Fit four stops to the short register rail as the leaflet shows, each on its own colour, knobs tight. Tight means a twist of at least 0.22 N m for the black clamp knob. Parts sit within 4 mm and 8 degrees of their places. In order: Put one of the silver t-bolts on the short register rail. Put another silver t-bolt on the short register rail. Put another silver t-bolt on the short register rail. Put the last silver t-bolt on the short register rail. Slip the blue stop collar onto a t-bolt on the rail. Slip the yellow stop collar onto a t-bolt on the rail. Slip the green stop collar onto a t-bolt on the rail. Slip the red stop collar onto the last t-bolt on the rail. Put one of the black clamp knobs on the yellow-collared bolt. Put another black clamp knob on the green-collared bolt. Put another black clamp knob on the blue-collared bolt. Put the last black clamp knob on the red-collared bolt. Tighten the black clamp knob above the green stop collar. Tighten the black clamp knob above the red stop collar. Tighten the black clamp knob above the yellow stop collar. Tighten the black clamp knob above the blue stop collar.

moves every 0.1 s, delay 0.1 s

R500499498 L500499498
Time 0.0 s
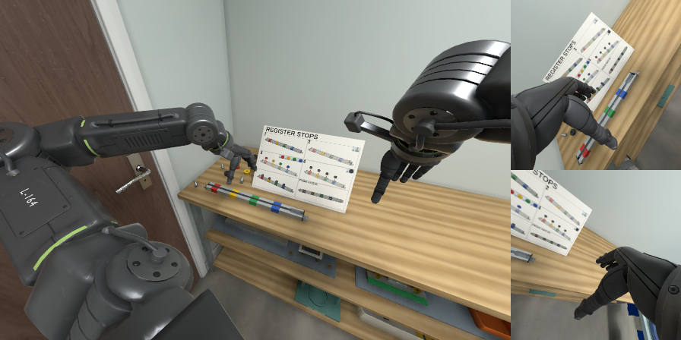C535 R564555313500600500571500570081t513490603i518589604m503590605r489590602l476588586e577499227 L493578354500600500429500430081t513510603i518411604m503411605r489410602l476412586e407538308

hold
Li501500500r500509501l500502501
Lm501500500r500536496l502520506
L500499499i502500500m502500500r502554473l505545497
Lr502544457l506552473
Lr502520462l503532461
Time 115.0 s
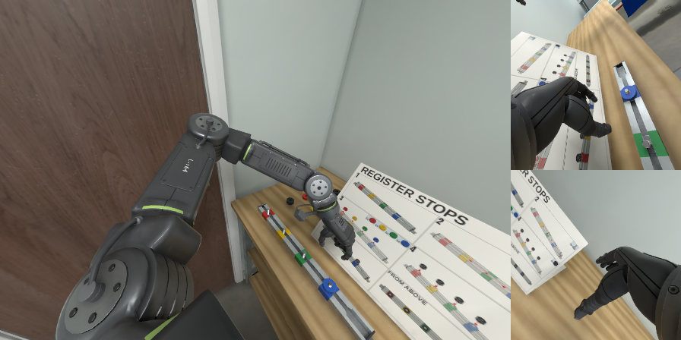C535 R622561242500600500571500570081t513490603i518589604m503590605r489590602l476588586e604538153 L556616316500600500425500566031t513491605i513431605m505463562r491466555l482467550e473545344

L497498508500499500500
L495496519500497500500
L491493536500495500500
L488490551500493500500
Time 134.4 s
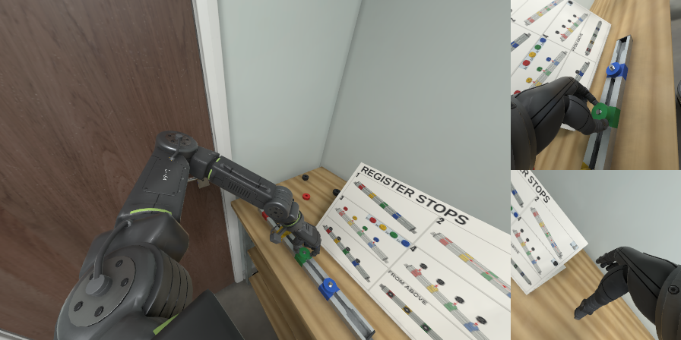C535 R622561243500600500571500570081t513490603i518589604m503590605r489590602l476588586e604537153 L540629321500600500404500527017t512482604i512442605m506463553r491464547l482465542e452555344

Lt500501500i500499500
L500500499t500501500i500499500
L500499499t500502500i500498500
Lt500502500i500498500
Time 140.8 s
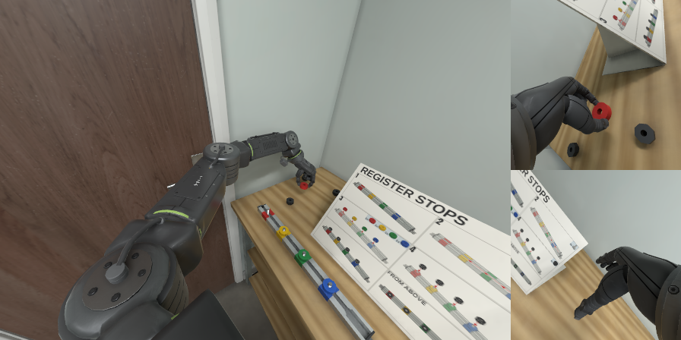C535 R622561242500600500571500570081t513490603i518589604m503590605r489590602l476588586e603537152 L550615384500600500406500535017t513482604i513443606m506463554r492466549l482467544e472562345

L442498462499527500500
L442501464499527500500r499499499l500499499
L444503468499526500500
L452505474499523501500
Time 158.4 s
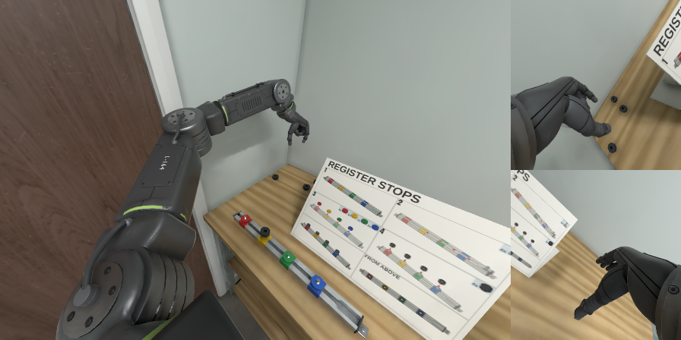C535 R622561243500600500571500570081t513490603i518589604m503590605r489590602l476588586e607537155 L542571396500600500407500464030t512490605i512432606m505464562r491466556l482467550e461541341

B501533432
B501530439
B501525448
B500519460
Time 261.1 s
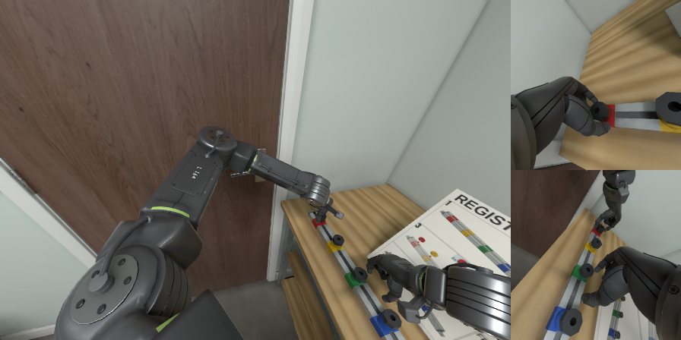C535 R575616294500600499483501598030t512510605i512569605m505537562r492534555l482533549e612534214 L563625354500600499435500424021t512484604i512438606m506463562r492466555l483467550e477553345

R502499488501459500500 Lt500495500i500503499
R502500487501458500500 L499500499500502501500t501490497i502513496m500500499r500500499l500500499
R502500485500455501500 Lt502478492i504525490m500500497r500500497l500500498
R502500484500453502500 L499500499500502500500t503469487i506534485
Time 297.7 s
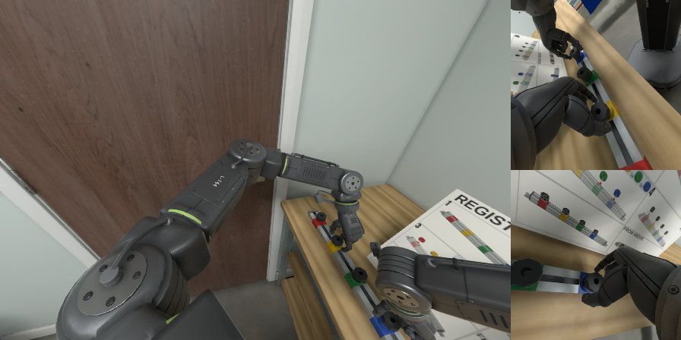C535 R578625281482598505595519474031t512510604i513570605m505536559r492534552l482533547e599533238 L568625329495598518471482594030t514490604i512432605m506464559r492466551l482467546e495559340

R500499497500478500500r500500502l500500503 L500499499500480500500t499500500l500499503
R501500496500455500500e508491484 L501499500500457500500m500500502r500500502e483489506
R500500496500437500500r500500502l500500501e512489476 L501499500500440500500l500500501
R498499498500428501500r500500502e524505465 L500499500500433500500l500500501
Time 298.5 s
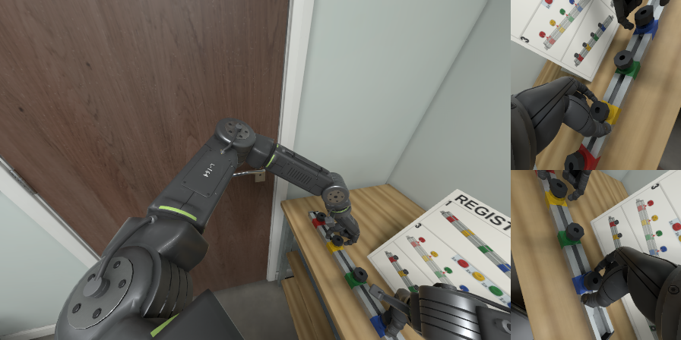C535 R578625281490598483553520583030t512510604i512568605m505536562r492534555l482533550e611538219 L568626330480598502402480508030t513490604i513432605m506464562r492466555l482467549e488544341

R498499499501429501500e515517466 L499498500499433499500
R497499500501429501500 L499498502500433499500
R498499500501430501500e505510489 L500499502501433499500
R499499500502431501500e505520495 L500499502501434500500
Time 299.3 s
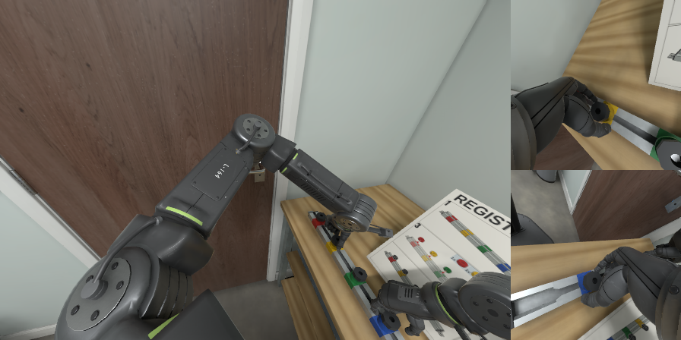C535 R578626280517598488419520555030t512510604i512568605m505536562r492534555l482533550e616548211 L568626330497598480480480404030t513490604i513432605m506464562r492466555l482467550e498543338

R497498498501438501500t500506500i500494500e494514526 L497499499501442501500t500494500i500506500e538481472
R498499499500462501500t500511500i500489500 L498498499501464501500t500489500i500511500
R499499499500484500500t500512500i500488500 Lt500488500i500512500
Rt501502500i501497500 L499499499500497500500t500497500i500503500
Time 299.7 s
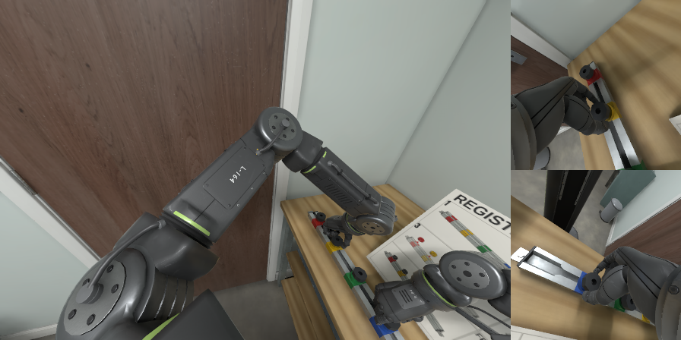C535 R578626280518598501402518495020t512517605i512561605m505536562r492534555l482533550e615554218 L567626330508598482538481410019t513483605i513439605m506464562r492466555l482467550e510538330

R499499499500501499500t501512497i502487497m500500499r500500499l500500499 L499499499500501500500t501488497i502513497m500500499r500500499l500500499
R499500499500502500500t503524492i504475491m500500497r500500497l500500498 L500500499500503500500t502475492i504525491m500500497r500500497l500500498
R499500501500515500500t503532487i504469486l501500498 L500500499500514500500t503468487i505531486l501500498
R499500502500537500500t503530488m500500497l501501498e503491487 L500500500500533500500t503470488m500500497l501500498e489495505
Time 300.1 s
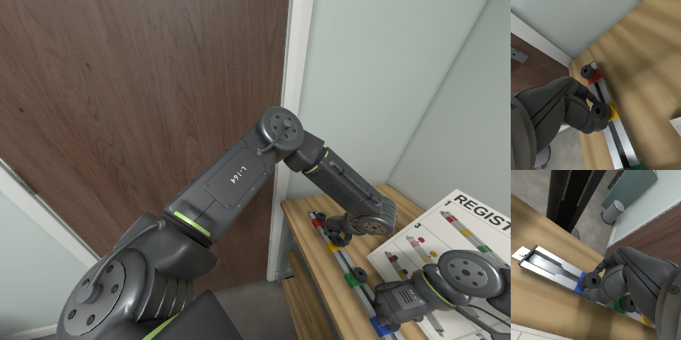C535 R578626280519598500402519498015t513520604i514559605m505536559r492534553l482533548e615554218 L568626330507598482535481408015t513480604i514441605m506464560r492466553l482467548e510537329

R500500504500557499500t503531487i504467485m500500497r500500498l501501498 L501500499500551500500t503468487i504532486m500500497r500500498l501500498e479500513
R500500504501569499500i502468486r500500498 L501499499500561500500r500500498e468511522
R500499505501571499500t508532487i502469486m500500497r500500498l500500498 L501499498500564499500m500500497r500500498l500500498e460524528
R500499504501570500500e496471494 L501500500500562499500t502470488i505530487r500500498l500500498
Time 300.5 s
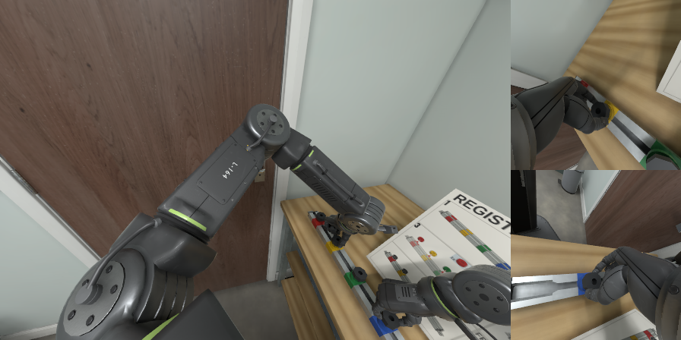C535 R578626281516598487425520563016t511519604i514558605m505536556r492534551l483534546e616546213 L568626330494598481474480405014t514479604i513441605m506464556r492467551l483467546e501539336

R500499503501569501500t507532488i504471488m500500498r500500498l500500498e501494491 L500500500500561499500t502473490i505528489m500500497r500500498
R500499501501570501500t505531488i504473489m500501498r500500498e504511492 L500500499500562499500t501474491i504527490r500499498l500499498
R501500501501572500500t504529489i504475490l500501498 L500500499500564499500i505526490m500499498e472513512
R501499501501574499500t504528490i505476491r500501499 L500500498500565499500t499475492i504525491e476518511
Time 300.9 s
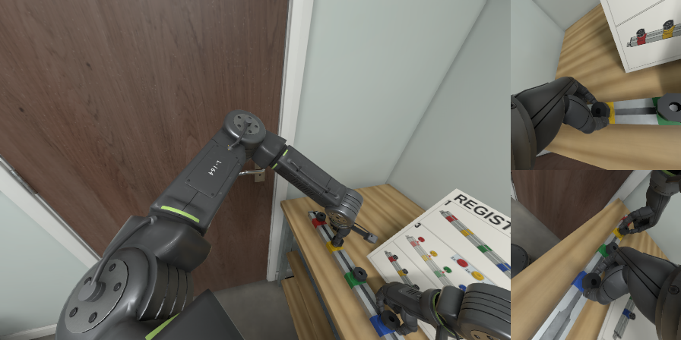C535 R578625281500598480494520598016t512519604i514558605m505537554r492534549l482534544e616545210 L568625330484598490417480447015t515480604i513441605m506463553r492466549l482466544e491543340

R501499501501574498500t504527491i503476491m500501499 L499500498500565499500t500476492m500499499r500499499l500499499
R499499501501574498500t509531488i497473488r499501499e490503535 L498500499499565499500t499476492
R499499501501574498500t514533487i494472486r499501499e479481548 L498500499499566499500
R499499500500574498500t516533487i500471487e466459557 L498500499499566499500
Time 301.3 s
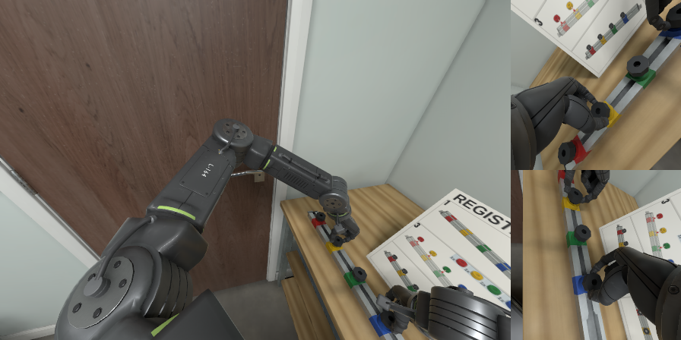C535 R578626282487598485563520575016t506520604i516557605m505538553r492535548l482535543e615548216 L568625330481598502402480509015t514480604i512441605m506462553r492465548l482465543e486547343

R500499498500574498500t515531488i503473489r500501499e457450557 L498500498499566499500t500475491r499499499l500499500
R500499498499574498500t515529489i503475490e461466548 L497500498499566499500
R499499498499566499500t507518495i502484495 L497500498499558500500t499485496i503516496
R498499499499545499500t496503499i501496499 L498500498499539500500t500498500i501503500r501501500l500501500
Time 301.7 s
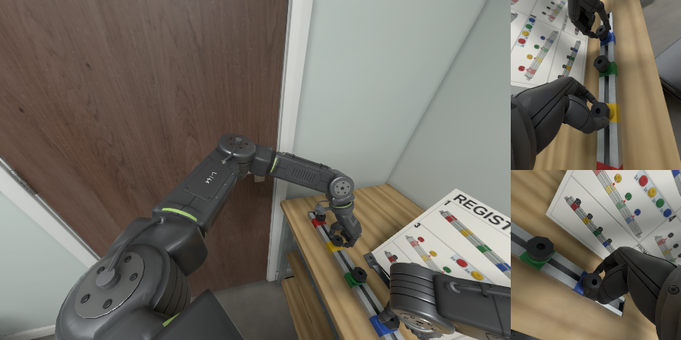C535 R579625281481598502598519493016t515520604i512559605m505538553r492536547l482535543e602534235 L568625330490598516442481579016t514480604i512441605m506462553r491464547l482465543e490558342

Rt493499500i501499500r500499500 L499500499499520500500t500501500i500499500
R498499500499508500500t495498500i501500500 Lt500501500i500499500r501501501
Rt498498500i501500500 Lt500502500i500499500
Rt499498500i501501500 Lt500503500i500498500
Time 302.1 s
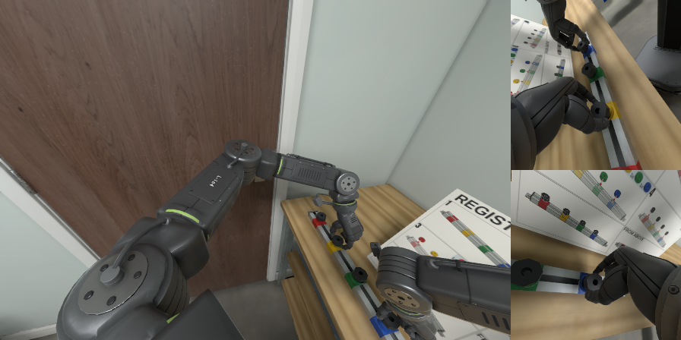C535 R578625281482598505595519474020t508518604i513562605m505538553r492535547l482535543e600534237 L568625329493598516457482588019t514482605i512438605m506462553r492466548l482466543e492560341

Rt501492500i501506500m500499503r500500502l500500501 Lt499508500i500493500m500501503r500500502l500500501
Rt503492500i500509500m500499506r500499503l500499503 Li500491500m500500505r499501503l500501503
Rt504495500i500508500m500498506r500501504l501498504 Li501495500m500500506
Ri499502500m500499506r500499505l500499504 Li501499500m500500505r499500505l501501505
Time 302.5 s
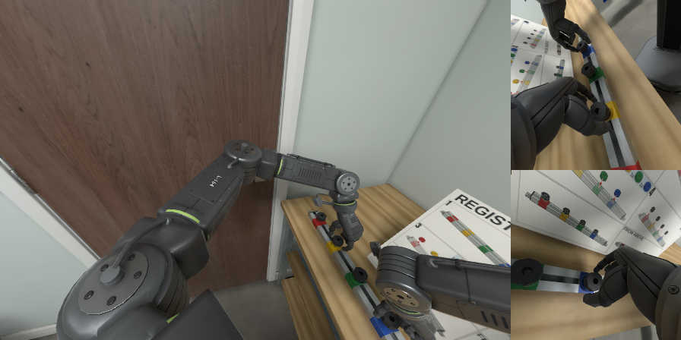C535 R578625281482598505595519474031t510510604i513570605m505537558r492534550l482534546e601534237 L568625329492598516457482588030t513489605i512431605m506463557r492466550l481467545e492560341

R500500498500493500500t502501500i499498500m500500504 Lt499500500i501502500m500500504r500500504
R500500498500473500500r500499504l500500502e503494493 L500499498500498500500i500502500m500501503l501500503
R500500498500452500500i500498500r500500502 L500499498500496500500t500499500r500500502
R500499499500437500500m500500501l500500501e510488478 L499499499500494500500t500499500m499500502l500500501
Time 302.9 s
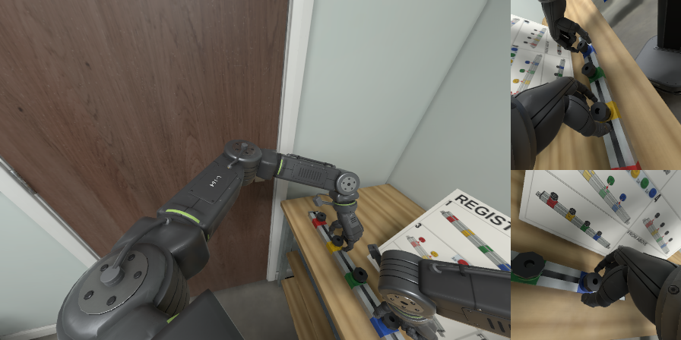C535 R578626281481598500598519498029t512511604i512568605m505537562r492533555l482533549e601533235 L568626329492598516455482588029t512489605i513433605m506464561r492466555l482467549e492560341

R499499498500432500500l500500501e520500468 L499499499500494500500
R498499499500430500500e528514459 L500499499500494500500
R498500499501430500500e531524454 L500499499500494500500
R499500499501430500500e526524456 L500499499500494500500
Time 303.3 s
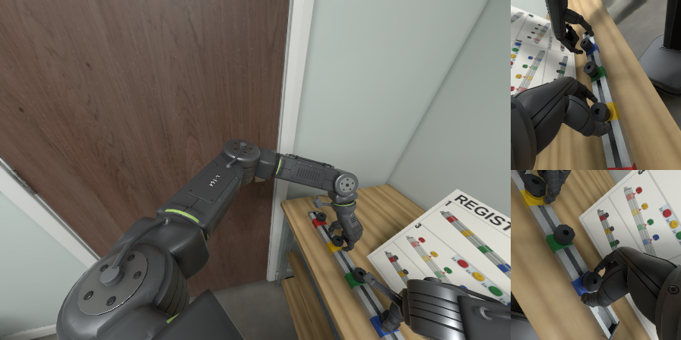C535 R578626281487598486569520570029t512511604i513567605m505536562r492534555l482533549e609535223 L568626329491598515449482584028t513489605i513433605m505463563r492466555l482467550e491559342

R499499499501430501500e522522457 L500499499500494500500
R498499499500430501500e516519466 L499499499500494500500
R498499500501431501500e511517475 L499499499500494500500
R498499500501432501500 L499499500500494500500
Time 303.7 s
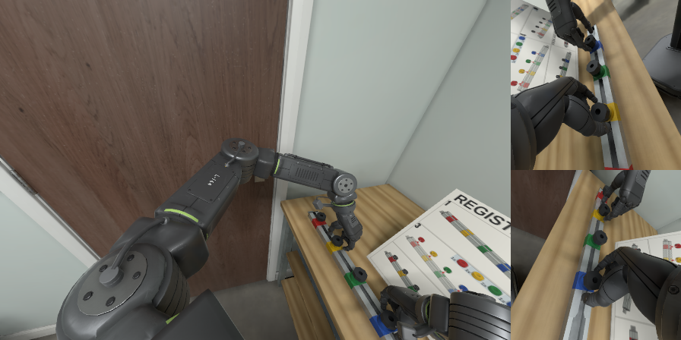C535 R578626280501598479496521598029t512511604i513567605m505536562r492534555l482533549e615542211 L568625329490598515443482580028t513489605i513433605m505463563r492466555l482467550e490559342

R498499500502433502500e507523490 L499500500499494499500
R499499500506433504500 L499499500496495497500
R500499498508433508500 L498499501492495494500
R501499497509432513500 L498499501490494491500
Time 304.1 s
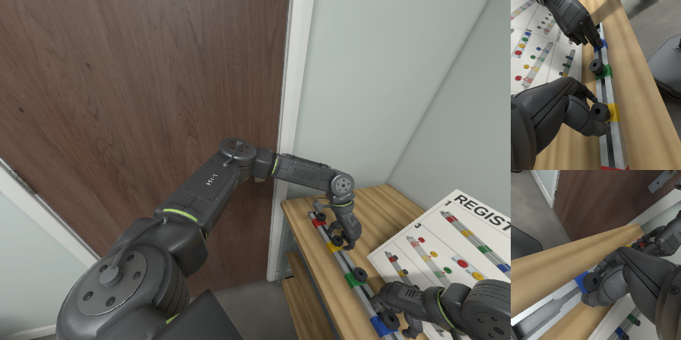C535 R578626281511598487435517574029t512511604i513567605m505536562r492534555l482533549e617547209 L568626329491599512439485577028t513489605i513433605m505463563r492466555l482467550e489559342

R500499498508434515500t500503500i500497500 L498499501489494490500t500497500i500503500
R499499499506453512500t500508500i500491500 L498500501492497493500t500492500i500509500
Rt500512500i500488500 Lt500488500i500512500
Rt500511500i500488500 L499499499498501499500t500489500i500512500
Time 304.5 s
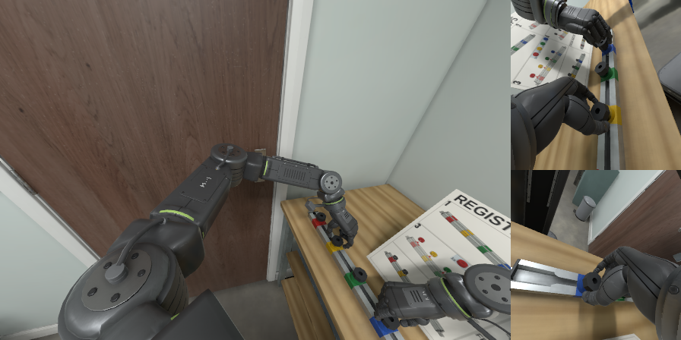C535 R578626281500600500401500516019t512517604i513560606m505536562r492534555l482533550e617562210 L568626329500600500434500575018t513482605i513439606m505463563r492466555l482467550e483564343

R500499498500500501500t500505500i500498500 L499499498500502499500t500497500i500502500
R500499499500502500500t501511497i502487496m500500499r500500499 L499499499500502500500t501489497i502513496m500500498r500500499l500500499
R500500499t502523492i504475490m500500497r500500498l501500498 L499500499500502500500t502476491i504525490m501500497r500500497l500500498
R499500499500502500500t504532487i506467485r500500497 L500500499500502500500t503468487i505533485l501500498
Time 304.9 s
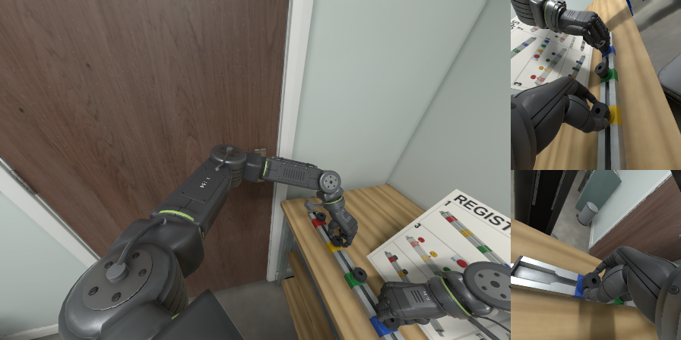C535 R578626281500600500401500516016t512519605i513558606m505537562r492534555l482533549e617563210 L568626330500600500435501576016t513481605i513441606m505463562r492466555l482467549e483564344

R499499499500506500500i506469486m500500497 L499499499500504500500t503469487i505531486m500500497l501500498
R499499499500526499500t504534486i506468485m500500497r500500498l501500498 L499499499500511500500t503467486i506533485m500500497r500500498l501499498
R500500499500545499500t504533486r500500498 L499499499500519500500r500500498l500500498
R499499499500542500500m500500497r500500498l500500498 L499499499500523500500m500500497r500500498l500500498
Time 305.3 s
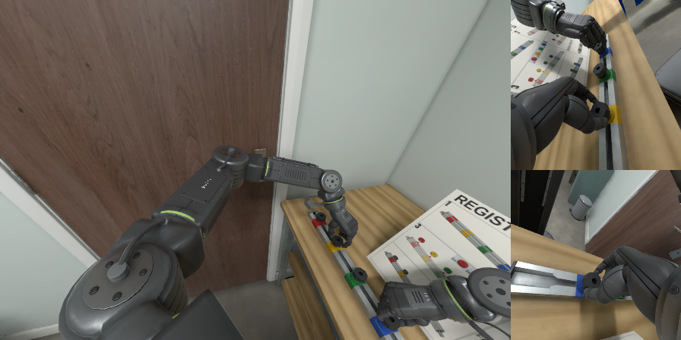C535 R578626280501600499408501539015t512520604i513557605m505537558r492533551l483533547e618561205 L568626329500600499444501583014t513479604i513442605m505463557r492466551l483466546e485565343

R499499499501529501500 L500499499500522500500
R499499500501528501500m500500497r500500498l500500498e500479493 L500499499500515500500m500500498r500500498l500500498
R499499500501533500500 Lm500500498r500500498e508498497
R499499500500528500500
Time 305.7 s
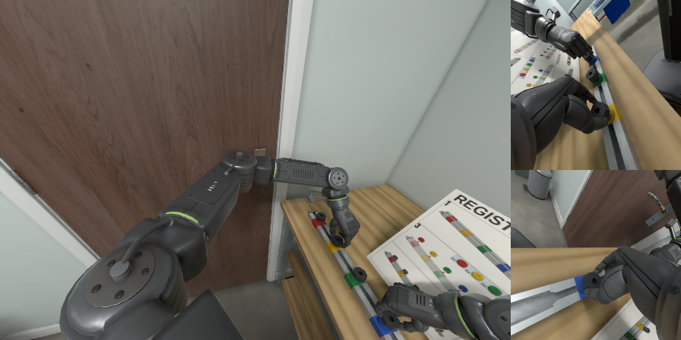C535 R578626281500600500430500571015t511520604i514557605m505537554r492533549l482533544e618555201 L568626330500600499462501592014t513479604i512442605m505463555r492466549l482467544e490567342

R499499499500516500500m500501498r500501499l500501499
L499499499m500499499r500499499l500499499
R499499499
hold
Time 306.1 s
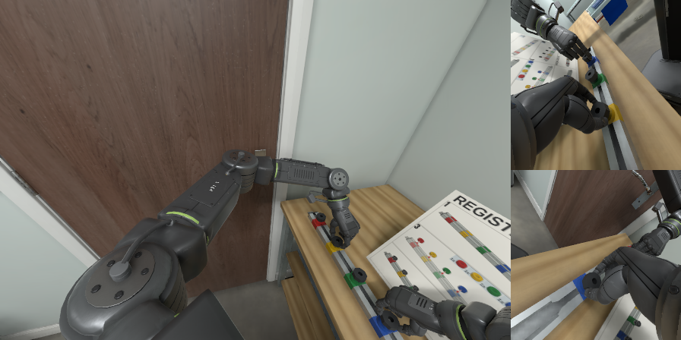C535 R578626281500600500440500580015t511520604i514557605m505538553r492534548l482534544e618552201 L568626330500600499462501592015t513479604i512442605m505463554r492466548l482466543e490567342

Rt507533487r499501499l500501499
R499500499500509500500e500500498 L499499499500506500500
R499500498500525500500e501508493 L499499499500517500500m500500499r500499499l500499500e519500495
R498500498500540500500e502519488 L499499499500523500500e524496492
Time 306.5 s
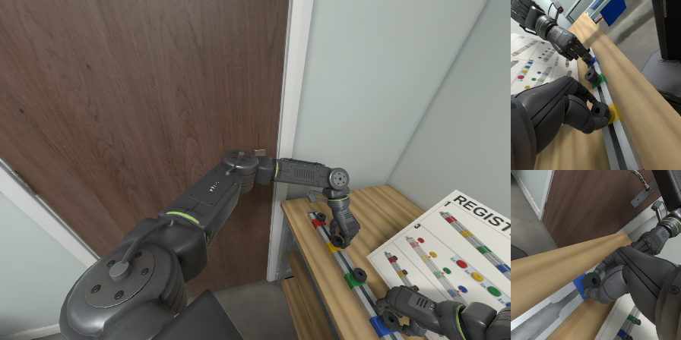C535 R578626281500600499448501586015t511520604i514557605m505538552r491535548l482535543e618551200 L568626329500600499468501595015t513479604i512442605m505462553r492465548l482466543e492566341

R499500499500549500500t507533486r500501499 L499499499500518500500
R499499500501554499500
R499499501502557499500
R499499501502558499500
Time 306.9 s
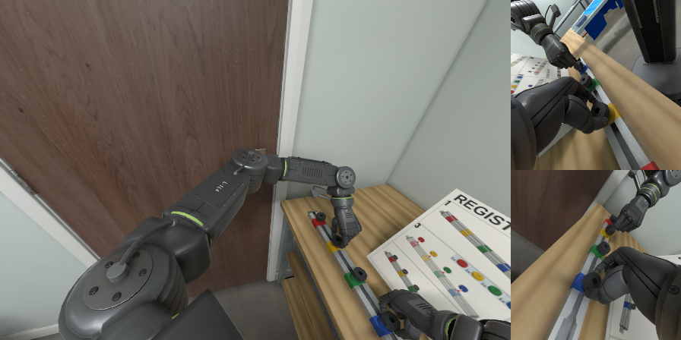C535 R578626281500600498504502600015t511520604i513557605m505538552r491536547l482535543e619560198 L568626330500600499483501599015t513479604i512442605m505462552r492465547l482465543e496565340

R499499500502558499500e495514537
R498499500501557500500e490488555
R497499501500556500500e480447573
R497499500500556499500e464423584
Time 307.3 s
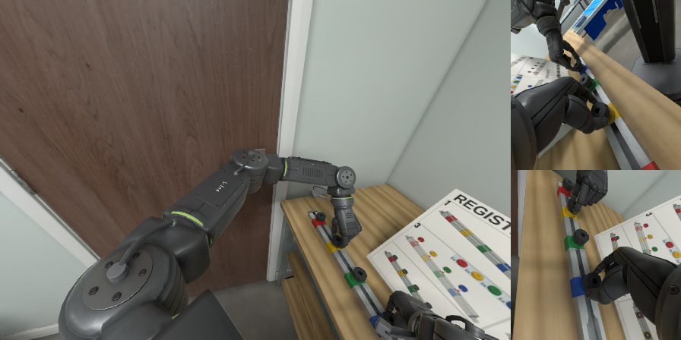C535 R578626281498600500558501581015t510520604i513557605m505538552r491536547l482535543e617563208 L568625330500600499483501599015t513479604i512442605m505462552r492465547l482465543e496565340

R499499499499557498500t511532486e451421582
R500498499499557497500t514532486e446438570
R500498499499557498500e448458556
R499498499499550498500e459474540
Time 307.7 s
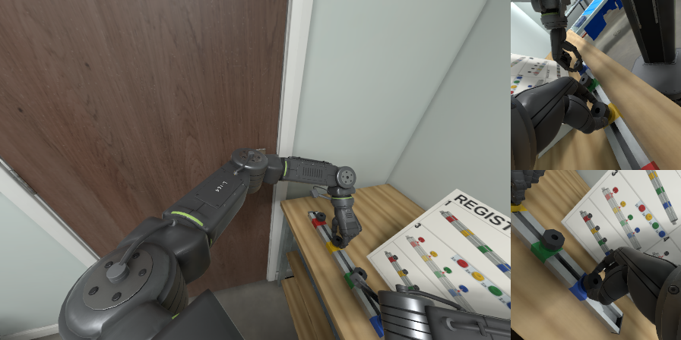C535 R578626281499600500598501522014t507521604i514557605m505538552r491536547l482535543e601536237 L568626329500600499483501599015t513479604i512442605m505462552r492465547l482465543e496565340

R499499499500534499500t515532486
hold
Rt520532486i503468484 Lt501469487i506534484r499499500
hold
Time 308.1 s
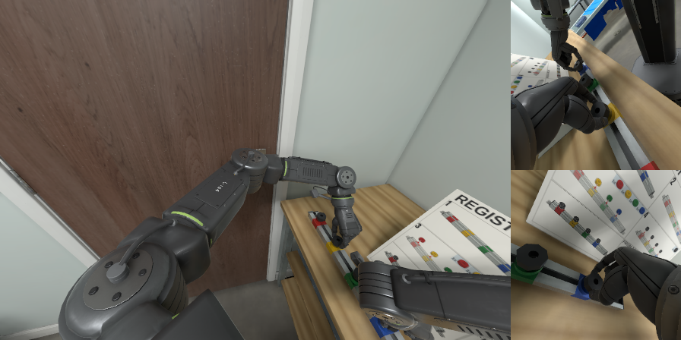C535 R578626281500600501600500494013t503522603i516557605m505538552r491536547l482535543e594533243 L568625329500600499483501599015t513479604i512442605m505462552r492465547l482465543e496565340

R498499498t522533485 L499499499
R498499498499502500500 Lt502473490i505530487
R498499498499504500500e497499503 Lt501488497i501513497
R498499498499507501500e495498504 L499499499501499500500t501500500i500499500
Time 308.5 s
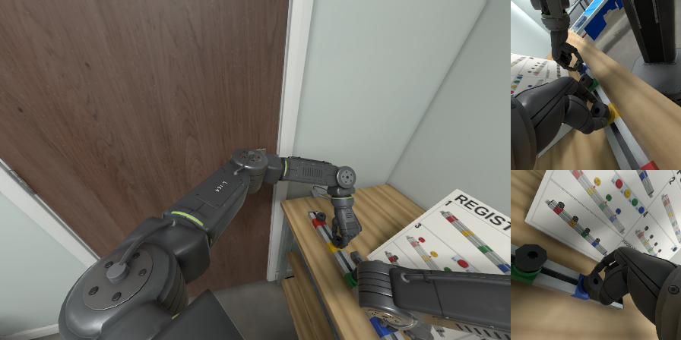C535 R578626281501600501600499493014t505521603i515557605m505538552r491536547l482535543e594533243 L568626329500600499483501599015t512480604i512441605m505462552r491464547l481465543e496565340

R498499498499508501500 Lt501501500
Rt517529489i503469486e493495504 L499499499500498500500t500501500i500498500
Rt509513498i500487497 L499499498500498500500t500502500i500499500
R498499498500501500500t501500500i500501500e491492504 L499499498500497499500t500504500i500496500
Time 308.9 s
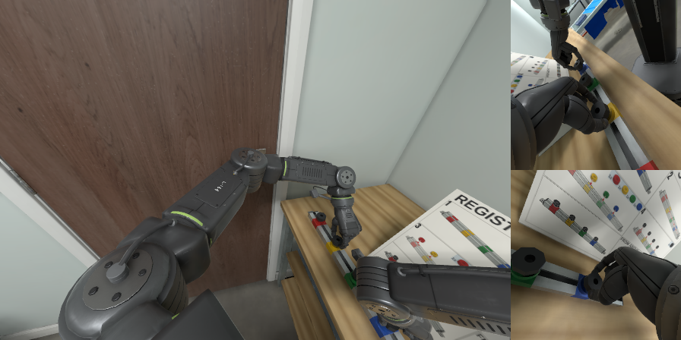C535 R578626281500600500599500487014t505521603i515557605m505538552r491536547l482535543e593532244 L568625329500600499482501598019t512482604i512439606m505462552r491464547l481465543e496565340

Rt501499500i500501500e491491504 Lt500510500i500492500m500501504r500500501l500500501
R498499498500500500500t501498500i500501500 Lt500507500i500494500m500501505r501502505l501502503
Rt501498500i500501500e493494503 L500500499500500500500m500500505r500501504l501502505
Rt501495500i500502500 L500500499m500500505r500502504
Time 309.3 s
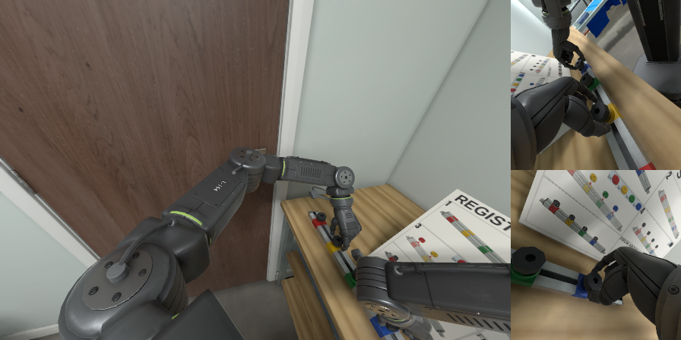C535 R578626281500600500599500487018t505519603i516561606m505538552r491536547l482535543e590529245 L568626329501600499480501598029t512489604i512432606m505463556r492465550l482466545e495565340

Rt503490500i498509499m500499504r500498502l500499501 Lm500500505r500501503
Rt505491501i498511499m500498506r500498505l500498505 Lr500501503l500500501
Rt505495501i497507499m500499506r500499504l500499503 Ll500500501
Rt504498501i498500500m500500505r500500503l501498503 Lm500500501l500500501
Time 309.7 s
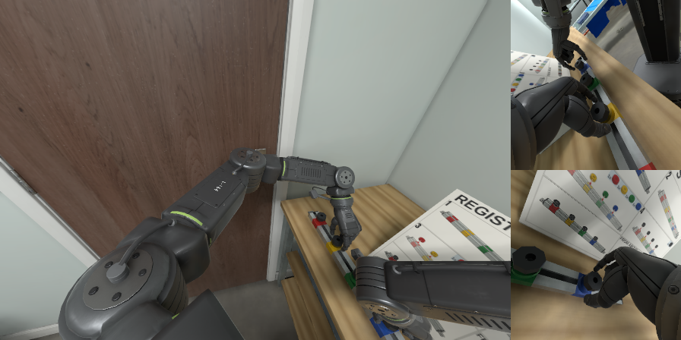C535 R578625281500600500599500487032t510510604i514571605m505536558r492534551l482533546e589528246 L568626330501600499480501598030t512490604i512432606m505463562r492467554l482467549e495565340

R500500499500499500500m500501504r500500504l501499502 L500499499500491500500t500498500i500502500r500500501l500500501
Rt502500500l501499502 L500499499500470500500t501493499i501506499m500500499r500499500e476493508
Rm500500502 L499499499500449501500t500498500i500501500m499500500r500500501
R500499499500500500500r500500502l500500501 L498499499500435500500t500501500i500499500
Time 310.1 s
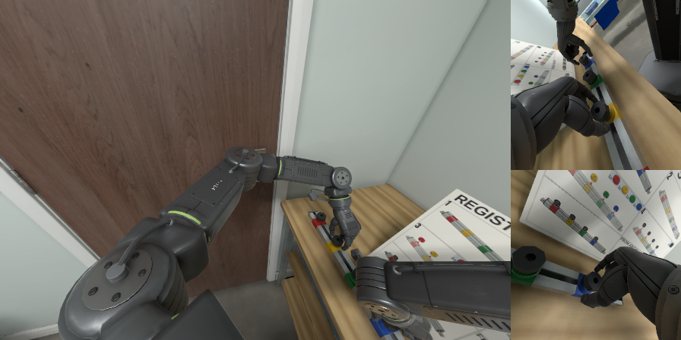C535 R578626281500600500599500488031t512510605i513569605m505537562r492534554l482532548e589528246 L568626330500600500454500589024t513486604i513436605m505463562r492466555l482467549e489563342

Rr500500501l500500501e500501500 L499498498500439499500t500497500i500504500m500500501e464475508
L500497497499460498500t500491500i500511500
Rl500500501 Lt500488500i500512500
Rl500501501 Lt500489500i500506500
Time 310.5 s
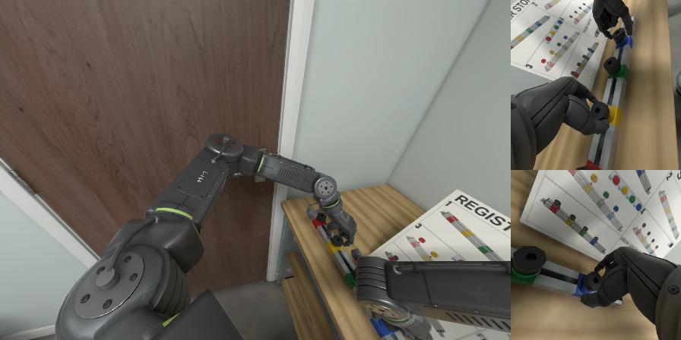C535 R578626281500600500599500488031t513510604i513569605m505536562r492534555l482532549e589528246 L568625330500600500415500553017t512482605i512440606m505463562r492467556l482467549e480556344

L500499499500501500500t501493498i502510497m500500499r500499499
Lt502481494i504522492m500500497r500500498l501500498
L499500498500503500500t503470487i505533485r500500497
R499499498 L499499498m500500497
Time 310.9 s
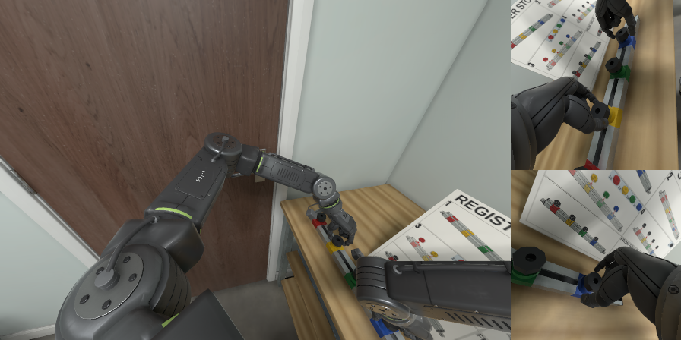C535 R578626281500600500599500488031t513510604i513569605m505536562r492534555l482533550e589528246 L568626330500600500415500553015t513480604i514442605m505463560r492466554l482467549e480556344

L499499499500508500500t504468487i504533485m500500497r500500498l500500498
L500499499500521500500r500500498
L500499499500534500500m500500497r500500498l500500498
R500500499 L500499498500543500500e529518494
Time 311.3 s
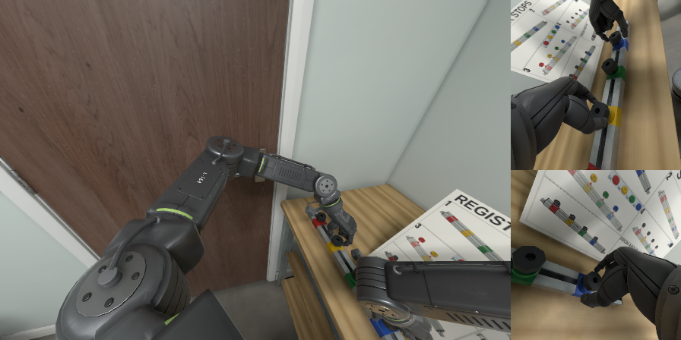C535 R578625281500600500599500488031t513510604i513569605m505536562r492534555l482533550e589527246 L568626330500600500428500569014t514480604i512442605m505463557r492467551l482467546e482560344

L500499498500546500500m500500498r500500498l501499498
L500499498500547500500t502469487m500500498r500500498
L499499498500541500500e537507487
L499499498500527500500m500499498r500499498l500500499
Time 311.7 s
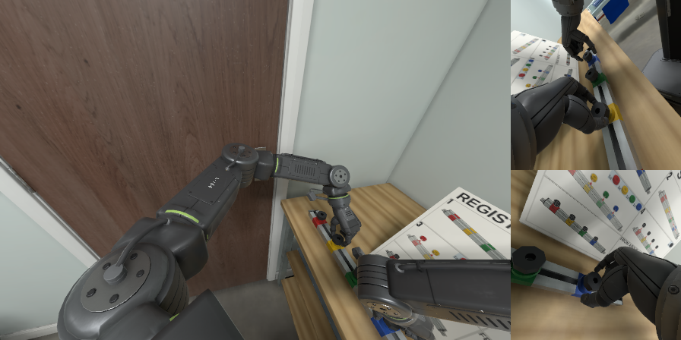C535 R578624281500600500599500488031t513510604i513569605m505536562r492534555l482533550e589527245 L568624330500600499472501596015t514480604i512442605m505463554r492467549l482466544e493564341

hold
hold
L499499498500501500500
hold
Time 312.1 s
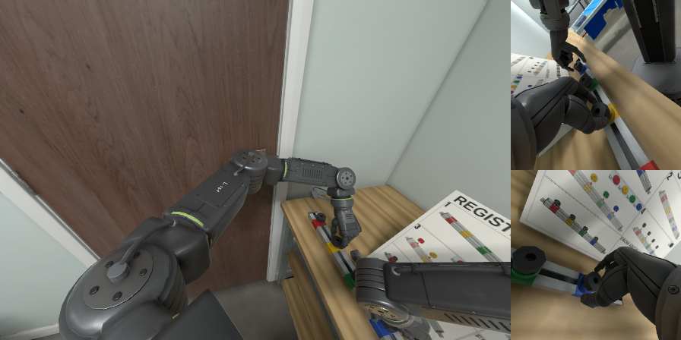C535 R578626281500600500599500488031t513510604i513569605m505536562r492534555l482533550e589528246 L568626329500600499483501599015t514480604i512443605m505462553r492466548l482466544e496565339

hold
Lt500472489i505528488r500499499
L499499498500499500500t500488497i502512497
L499499498500498500500t500501500i500499500r500501500
L499499499500497500500r500501501
